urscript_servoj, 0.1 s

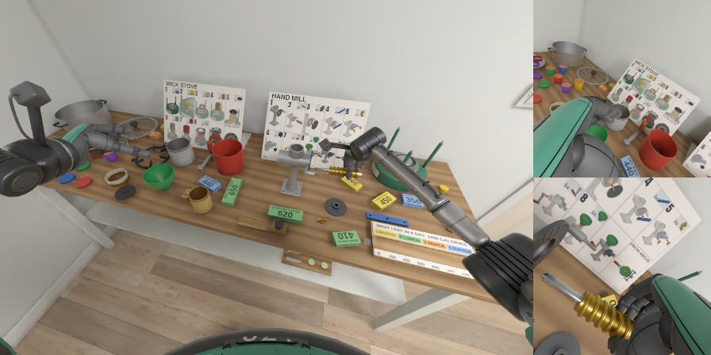R joints 39 34 -40 80 19 -72 41, 593 -283 151, -3 -11 -99, 97 -25 0, 28, tips 13 26 124, 22 68 126, 4 69 125, -12 69 121, -27 65 110. L joints -16 53 20 134 37 -56 94, 469 301 367, 58 -58 -57, -71 -70 -1, 96, tips 15 12 123, 21 -106 124, 4 -106 125, -13 -107 122, -28 -104 102. Torso joints 448. Base. Head 0 46. Camera 82 -1 649, 70 0 -72, 0 -100 0
servoj([0.6893, 0.5979, -0.6921, 1.4029, 0.3372, -1.2501, 0.7178]) # right
rq_move(182) # right
set_thumb([0.013, 0.026, 0.124]) # right
set_index([0.022, 0.068, 0.126]) # right
set_middle([0.004, 0.069, 0.125]) # right
set_ring([-0.012, 0.069, 0.121]) # right
set_little([-0.027, 0.065, 0.110]) # right
servoj([-0.2800, 0.9276, 0.3487, 2.3439, 0.6460, -0.9757, 1.6386]) # left
rq_move(0) # left
set_thumb([0.015, 0.012, 0.123]) # left
set_index([0.021, -0.106, 0.124]) # left
set_middle([0.004, -0.106, 0.125]) # left
set_ring([-0.013, -0.107, 0.122]) # left
set_little([-0.028, -0.104, 0.102]) # left
set_torso([0.448])
set_base([0.000, 0.000, 0.0000])
set_head([-0.0022, 0.7981])

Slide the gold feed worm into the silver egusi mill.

servoj([0.7005, 0.5885, -0.6661, 1.4008, 0.3656, -1.2526, 0.7272]) # right
rq_move(221) # right
set_thumb([0.016, 0.067, 0.105]) # right
set_index([0.020, 0.043, 0.116]) # right
set_middle([0.005, 0.056, 0.121]) # right
set_ring([-0.012, 0.064, 0.120]) # right
servoj([-0.2825, 0.9263, 0.3514, 2.3458, 0.6461, -0.9758, 1.6378]) # left
set_base([0.000, 0.000, 0.0001])
